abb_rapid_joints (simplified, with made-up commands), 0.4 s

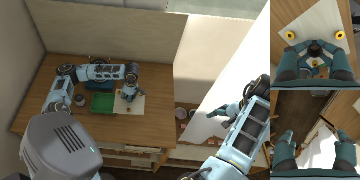R joints 131 -2 -136 30 -32 107 113, 560 -108 475, 0 0 -100, 0 100 0, 112, tips 19 -66 131, 19 66 131, -19 66 131, -19 -66 131. L joints 44 65 -43 110 75 -100 62, 440 321 164, -1 0 -100, -90 -43 1, 12, tips 20 13 129, 19 -15 130, -19 -16 130, -19 15 130. Torso joints 784. Base. Camera 137 -150 1052, 33 46 -82, 86 -51 5
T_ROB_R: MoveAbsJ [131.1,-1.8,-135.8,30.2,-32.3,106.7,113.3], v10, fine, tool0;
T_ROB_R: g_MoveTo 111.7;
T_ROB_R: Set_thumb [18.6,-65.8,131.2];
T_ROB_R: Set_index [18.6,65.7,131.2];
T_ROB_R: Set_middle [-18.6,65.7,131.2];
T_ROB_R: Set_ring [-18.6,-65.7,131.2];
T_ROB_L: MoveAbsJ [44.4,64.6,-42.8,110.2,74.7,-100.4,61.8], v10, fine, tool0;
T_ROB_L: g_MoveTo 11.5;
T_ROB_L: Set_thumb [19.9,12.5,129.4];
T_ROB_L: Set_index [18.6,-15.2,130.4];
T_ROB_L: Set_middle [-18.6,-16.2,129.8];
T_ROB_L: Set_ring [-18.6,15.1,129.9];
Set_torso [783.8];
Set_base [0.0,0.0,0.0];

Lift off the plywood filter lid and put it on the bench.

T_ROB_R: MoveAbsJ [131.2,-1.7,-135.8,30.5,-32.3,106.6,113.3], v10, fine, tool0;
T_ROB_L: MoveAbsJ [42.7,57.5,-47.1,108.6,68.1,-97.6,65.7], v150, fine, tool0;
T_ROB_L: g_MoveTo 0.2;
T_ROB_L: Set_thumb [16.9,-11.5,116.4];
T_ROB_L: Set_index [20.6,25.8,100.4];
T_ROB_L: Set_middle [-16.6,22.8,101.8];
T_ROB_L: Set_ring [-16.6,-24.0,101.9];
